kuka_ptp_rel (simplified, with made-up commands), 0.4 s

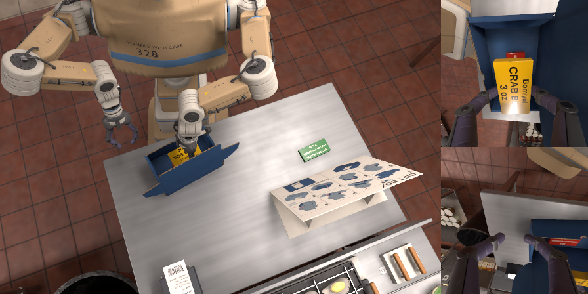R joints 118 16 -121 139 -66 -22 97, 351 -177 954, 43 4 -90, -34 93 -12, 32, tips 0 -25 146, 0 24 146. L joints 109 4 -108 90 -64 14 26, 402 39 966, 6 -15 -99, 89 45 -1, 51, tips 0 34 146, 0 -33 146. Torso joints 517. Base. Camera 759 134 2081, -32 3 -95, 5 100 1

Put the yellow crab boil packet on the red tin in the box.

R: PTP_REL {A1 0.01, A2 0.02, A3 -0.02, A4 0.07, A5 -0.01, A6 -0.05, A7 0.04}
R: GRIP(31.5)
L: PTP_REL {A1 -1.22, A2 -1.18, A3 -0.72, A4 -1.84, A5 0.47, A6 -0.70, A7 -0.46}
L: GRIP(36.1)
